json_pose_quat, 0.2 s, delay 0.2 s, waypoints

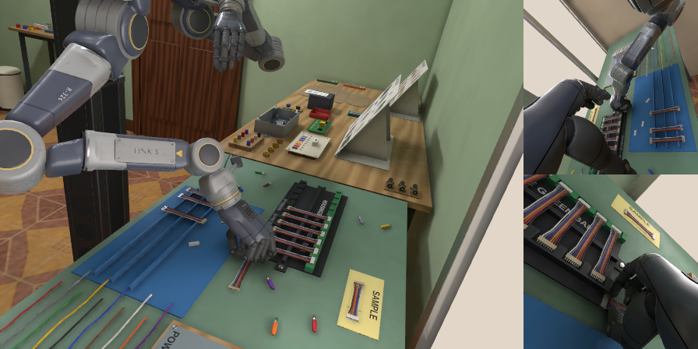R 400 -282 -3, 1 -2 -100, 98 -19 2, 4, tips 9 34 107, 18 59 109, 7 45 63, -10 43 56, -22 41 51. L 222 17 319, 6 -25 -97, -23 94 -26, 96, tips 15 12 123, 21 -106 124, 4 -106 125, -13 -107 122, -28 -104 102. Base. Camera 474 -884 490, -11 89 -44, 98 18 12
{"right": {"position": [0.400, -0.282, -0.003], "rotation": [0.012, 0.772, 0.636, 0.000], "gripper": 0.004, "thumb": [0.009, 0.034, 0.107], "index": [0.018, 0.059, 0.109], "middle": [0.007, 0.045, 0.063], "ring": [-0.010, 0.043, 0.056], "little": [-0.022, 0.041, 0.051]}, "left": {"position": [0.222, 0.017, 0.319], "rotation": [0.016, -0.119, 0.984, -0.128], "gripper": 0.096, "thumb": [0.015, 0.012, 0.123], "index": [0.021, -0.106, 0.124], "middle": [0.004, -0.106, 0.125], "ring": [-0.013, -0.107, 0.122], "little": [-0.028, -0.104, 0.102]}, "base": [0.000, 0.000, 0.000]}

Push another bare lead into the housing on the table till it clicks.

{"right": {"position": [0.399, -0.272, -0.004], "rotation": [0.006, 0.766, 0.642, 0.005], "gripper": 0.000, "thumb": [0.021, 0.054, 0.094], "index": [0.023, 0.039, 0.095], "middle": [0.007, 0.044, 0.064], "ring": [-0.010, 0.043, 0.055], "little": [-0.021, 0.041, 0.052]}, "left": {"position": [0.223, 0.019, 0.319], "rotation": [0.015, -0.119, 0.984, -0.129]}, "base": [0.000, 0.000, 0.001]}
